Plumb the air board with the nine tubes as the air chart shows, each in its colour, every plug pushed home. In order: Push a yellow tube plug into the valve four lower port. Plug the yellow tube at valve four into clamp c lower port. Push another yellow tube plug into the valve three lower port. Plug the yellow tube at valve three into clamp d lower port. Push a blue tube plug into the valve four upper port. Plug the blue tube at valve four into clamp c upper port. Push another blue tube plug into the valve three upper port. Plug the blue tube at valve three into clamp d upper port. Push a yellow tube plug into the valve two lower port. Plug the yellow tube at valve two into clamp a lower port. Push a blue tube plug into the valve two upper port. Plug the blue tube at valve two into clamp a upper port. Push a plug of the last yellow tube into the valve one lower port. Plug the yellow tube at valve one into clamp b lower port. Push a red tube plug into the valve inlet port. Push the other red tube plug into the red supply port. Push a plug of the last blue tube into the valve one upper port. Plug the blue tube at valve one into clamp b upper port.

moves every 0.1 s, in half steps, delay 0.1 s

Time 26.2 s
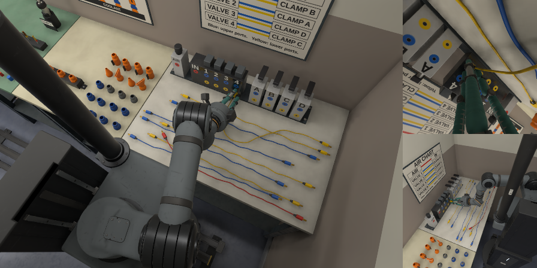C566 R521731399544540580480592466027e487644326

R520452448500522500500
R545466446500530500500
R566486450500536498500
R576498451500538498500
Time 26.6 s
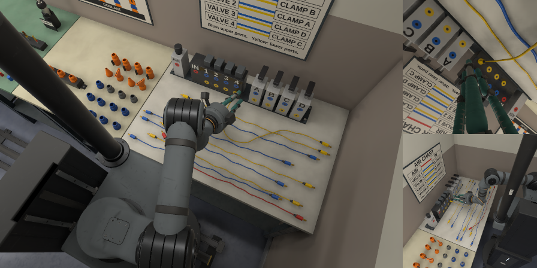C566 R525722389556540573475592469027e483635322

R578500451500538500500e515500509
R580498449500538500500
R580498451500538498500
R578500449500536498500
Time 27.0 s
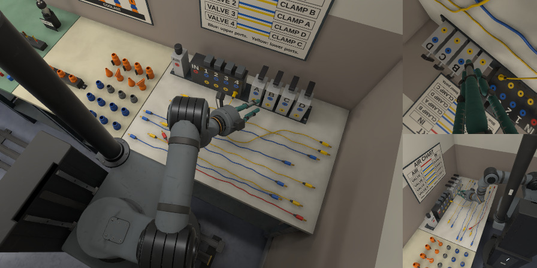C566 R542722379573540555468592477027e486635323

R578502447500536500500
R580504447500538500500
R580504447500538500500
R582506447498536498500
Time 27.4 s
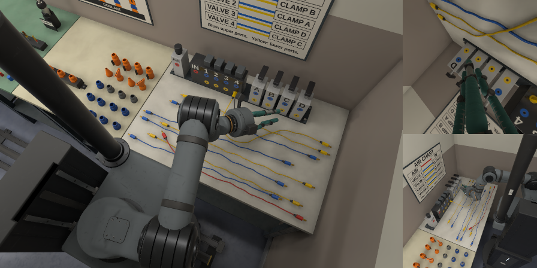C566 R558722369584540536463592485027e492637324

R582508447498536498500
R580510445500536500500
R578514449500534500500
R569532458500532500500
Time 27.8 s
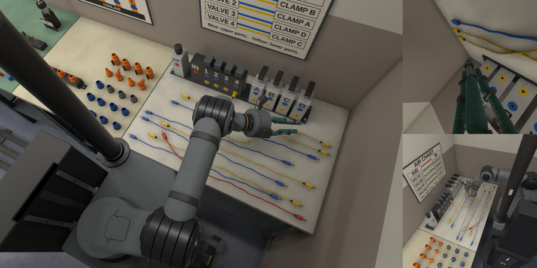C566 R578723357591540509461592496027e502641326

R556546469500526498500
R535546483500516498500
R518536494500508500500
R506520499
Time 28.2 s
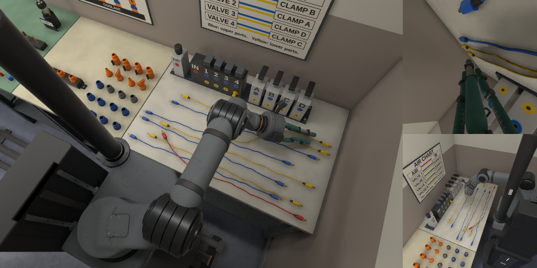C566 R590732350592539490461592503027e509652329

hold
hold
R500500500
hold
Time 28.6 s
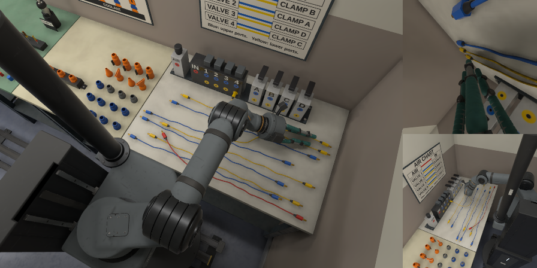C566 R591734350591539489461592504027e510655329

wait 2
R516500501500502498500
R532500499
R548502498502502498500
R558504497502500496500
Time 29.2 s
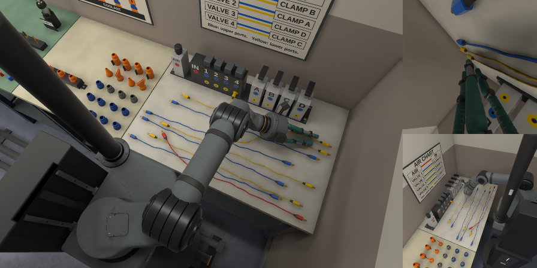C566 R594734350592539488462592504027e511657329

R552510494
R537518491
R523522490
R515520493
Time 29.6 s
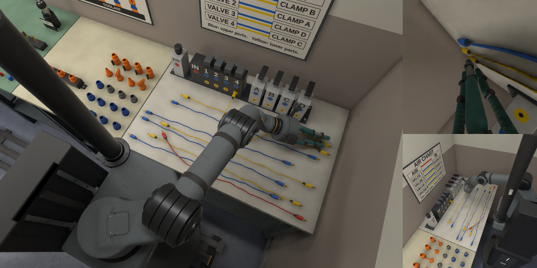C566 R605737349592537488463593505027e516663327

R508514495
R502510498500500500473
R500508500
R500510502
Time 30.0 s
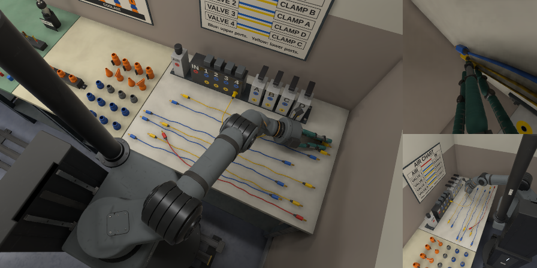C566 R607740347592537488463593505027e517667326

hold
R500508500
hold
hold
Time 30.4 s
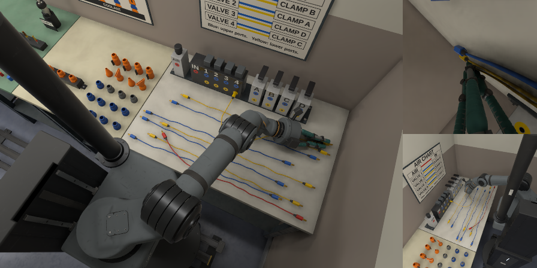C566 R607741348592536488464593505016e517668326

hold
hold
hold
hold
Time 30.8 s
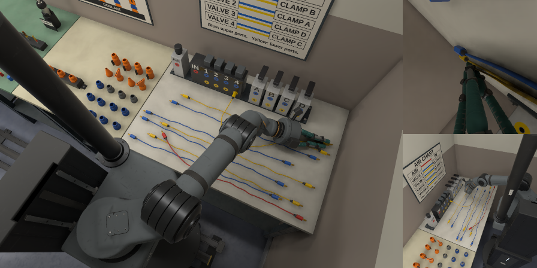C566 R607741348592536488464593505015e517668326

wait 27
R492488501500498502500
R482470502500494502500
R472446506500486500500
R463434509500480500500
